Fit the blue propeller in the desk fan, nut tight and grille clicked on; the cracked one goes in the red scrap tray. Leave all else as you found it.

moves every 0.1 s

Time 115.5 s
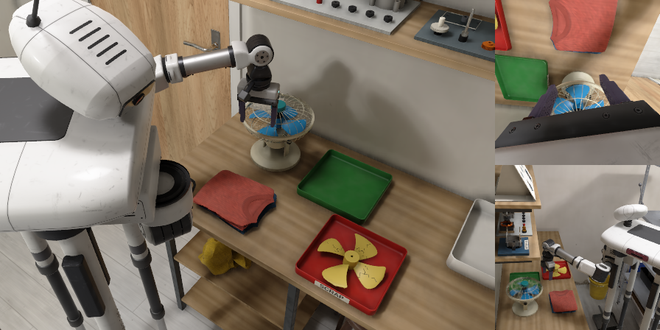C544 R508706511500600500403500526080e422662488

done
